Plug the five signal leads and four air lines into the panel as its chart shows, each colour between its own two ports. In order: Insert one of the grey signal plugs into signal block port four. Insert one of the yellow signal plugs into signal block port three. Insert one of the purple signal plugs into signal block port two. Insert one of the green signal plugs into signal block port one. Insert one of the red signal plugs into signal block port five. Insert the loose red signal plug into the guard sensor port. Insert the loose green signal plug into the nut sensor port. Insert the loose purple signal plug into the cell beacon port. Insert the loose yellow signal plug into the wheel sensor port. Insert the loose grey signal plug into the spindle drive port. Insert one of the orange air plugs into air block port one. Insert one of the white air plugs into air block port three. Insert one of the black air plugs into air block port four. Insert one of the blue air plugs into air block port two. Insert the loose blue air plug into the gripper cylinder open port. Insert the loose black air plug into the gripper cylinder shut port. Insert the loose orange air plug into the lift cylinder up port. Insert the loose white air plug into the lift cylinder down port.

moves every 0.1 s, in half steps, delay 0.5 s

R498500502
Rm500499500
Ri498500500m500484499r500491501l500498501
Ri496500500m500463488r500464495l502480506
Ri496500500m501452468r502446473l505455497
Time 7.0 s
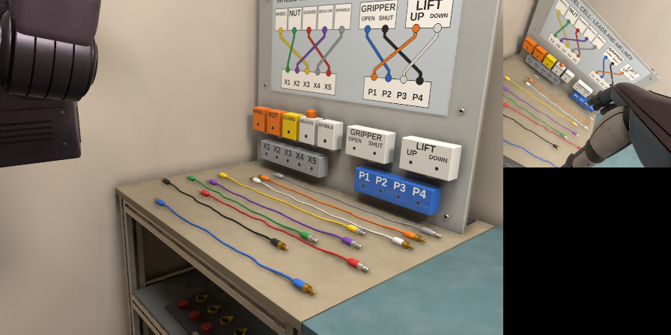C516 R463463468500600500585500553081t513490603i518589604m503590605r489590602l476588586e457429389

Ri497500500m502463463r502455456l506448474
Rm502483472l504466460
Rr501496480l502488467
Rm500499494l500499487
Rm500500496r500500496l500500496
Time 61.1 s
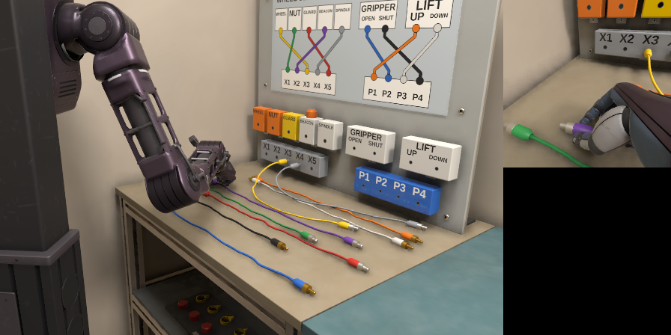C516 R477597558458575551577500564004t513527605i514550606m506538553r491535548l482533544e465567454

R580464539509550529500t502514495i502486495
R562478532505558526500t502516494i502483493
R545492525498562523500t502519493i503481492e446520573
R532500519496564521500t503522491i505478490
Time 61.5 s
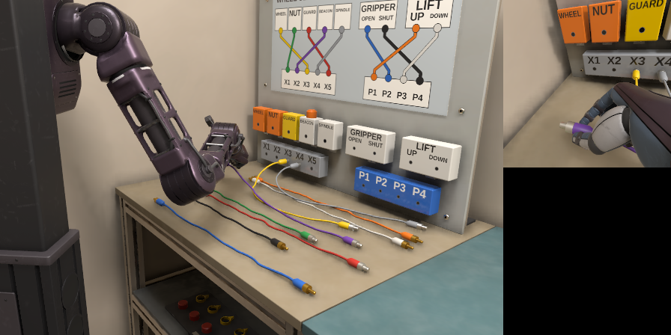C516 R490581564455565561583506555004t513527605i514549606m506538553r491535547l482534543e472564460

R523506516493564518500t503524490i505476488
R515510514491564516500t503527488i505473486e440504576
R508514513488564514500t503528487i506472485e448494574
R506516511488564514500e451488578
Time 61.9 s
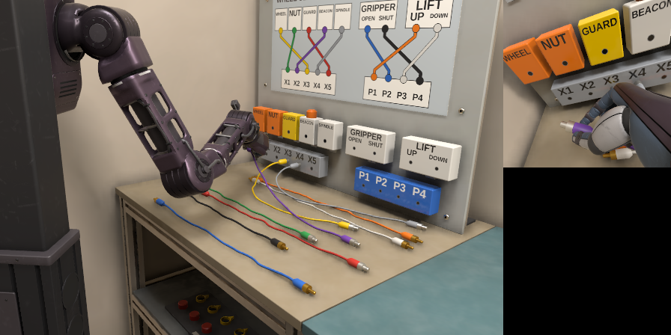C516 R504576571469555578595521522003t514528604i513549606m506538553r492536547l482535543e466567473

R502518510488566514500e452480582
R500520510486566513500
R502522512484564511500
R504524513484562511500t502529486i506471485e474448592
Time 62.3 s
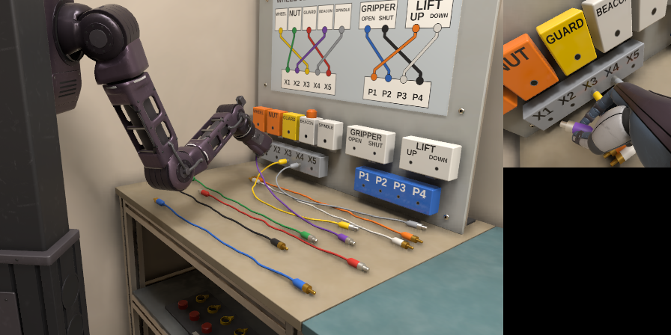C516 R510578574497557582592533480003t514528604i513549605m506538553r492536547l482535543e455568488

R511524518487548508500e484446582
R514522520491530506500e503452560
R510514512
R503504504498506500500
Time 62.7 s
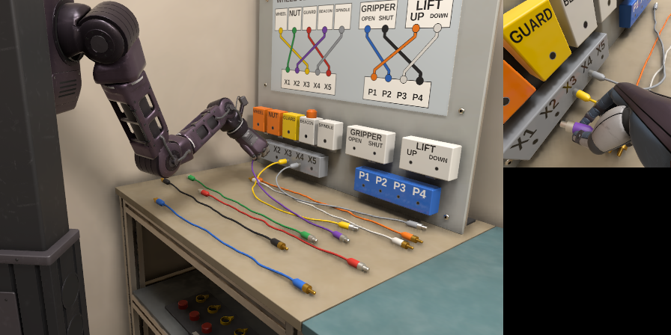C516 R512582576526565571571538440003t514529604i513549605m506538553r492536547l482535543e447563504

Rt502526488i505473486r500500499
Rt501518493i503481492l500500499
Rt501515495i503485494
hold
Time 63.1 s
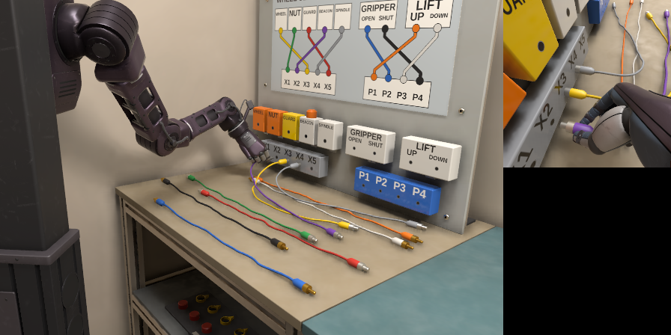C516 R515587579538571559552536423002t513529604i513549606m506538553r492536547l482535543e446554517

Rt504514496
hold
hold
hold
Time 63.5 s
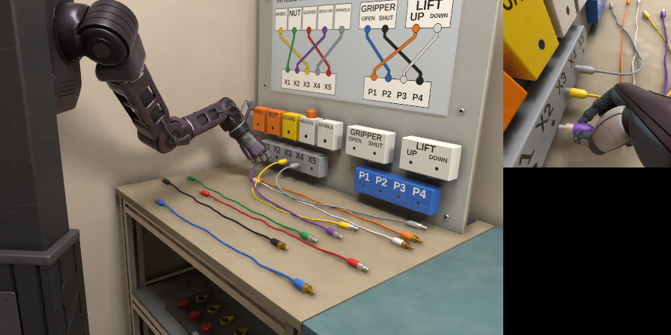C516 R515587579539571558551536422001t510529604i520549606m506538553r492536547l481535542e446554517

hold
hold
hold
hold
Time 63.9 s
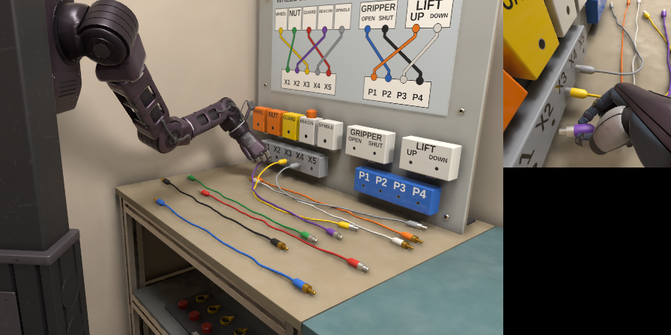C516 R515587579539571558551536422003t509528604i516549606m506538553r492536546l481535542e446554517

hold
hold
hold
hold
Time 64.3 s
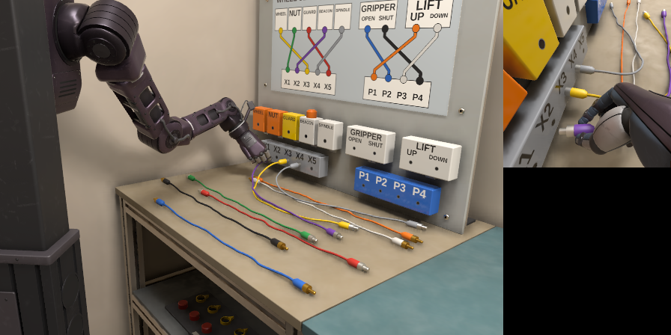C516 R515587579539571558551536422003t509528604i516549606m506538553r492536546l481535542e446554517

hold
hold
hold
hold
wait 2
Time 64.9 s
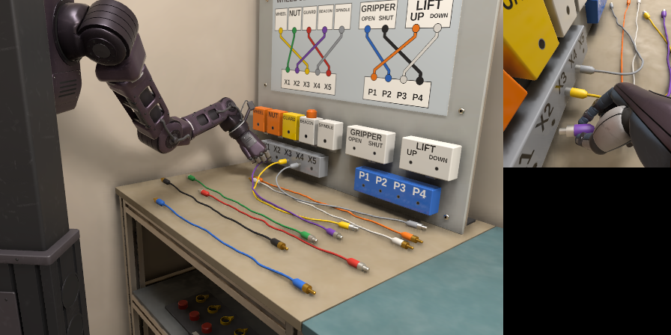C516 R515587579539571558551536422003t509528604i516549606m506538553r492536546l481535542e446554517

hold
R500498498500502500500
R500498500500514500500e499484518
R498496502498528502500e499464539
R497496507496538503500
R497496507496536503500e512444547
R498496502498524502500
hold
Ri500485494
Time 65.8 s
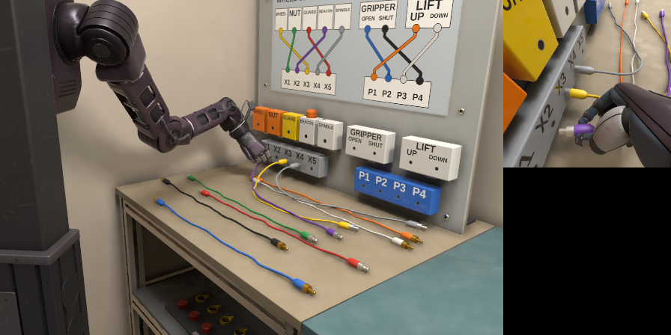C516 R516587579542571556547536419003t509528604i516549606m506538553r492536546l481535542e446551521

hold
hold
hold
hold
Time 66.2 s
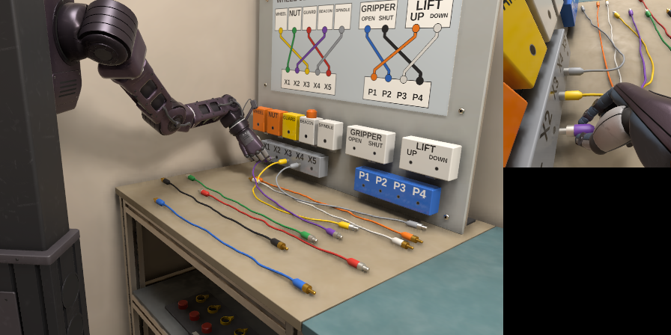C516 R516587580551573545529535411003t509528604i516549606m506538553r492536546l481535542e448543527

hold
R499496496
hold
R498498498
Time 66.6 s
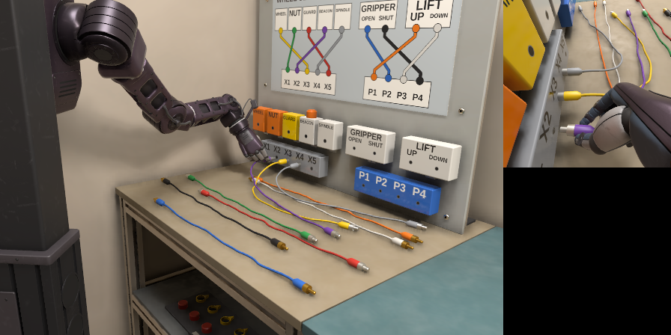C516 R516587580551573545528535411003t510528605i513549606m506538553r492536546l481535542e448543527

hold
hold
hold
hold
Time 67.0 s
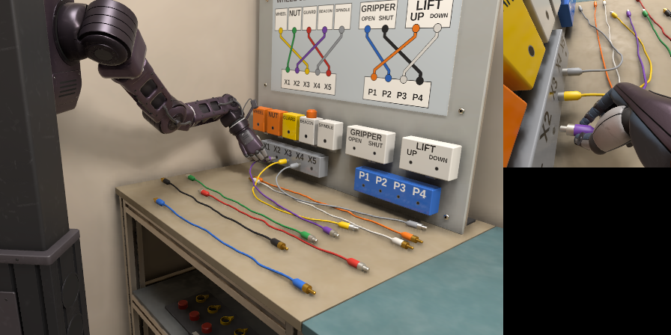C516 R516586580551573545528535411003t510528605i513549606m506538553r492536546l481535542e448543527

hold
hold
hold
hold
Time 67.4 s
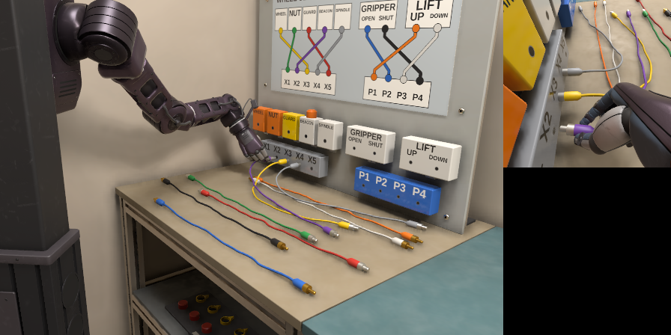C516 R516587580551573545528535411003t510528605i513549606m506538553r492536546l481535542e448543527

R502498498503486495500e480516491
R506500499506472491500
R508500499506478491500
R508498501503490495500
R509498505
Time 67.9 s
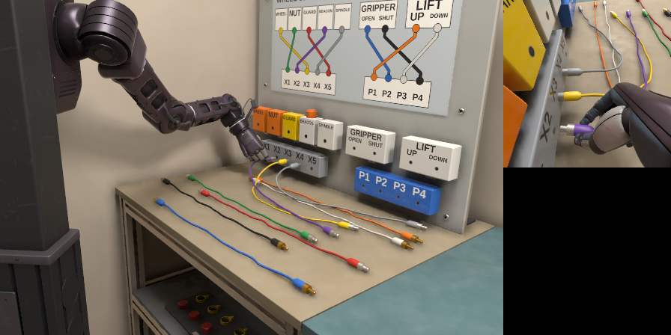C516 R516587580551573545528535411003t510528605i513549606m506538553r492536546l481535542e448543527

R507498505
hold
Rt505517494i503483493
Rt505520493i504481492
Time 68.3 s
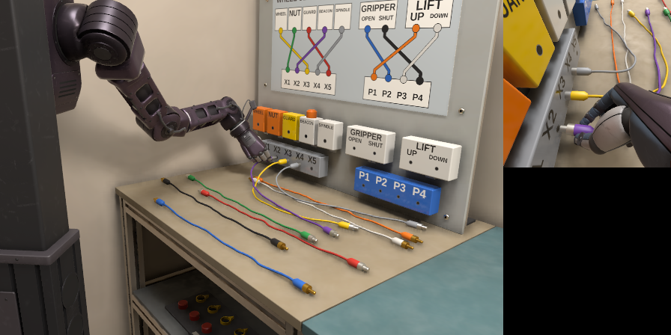C516 R517587581547569554541537417003t510528605i513549606m506538553r492536546l481535542e445547524

Rt505523491i504478490
Rt506526489i505475488
R500498500t506528487i505473486
Rt507530486i506471484
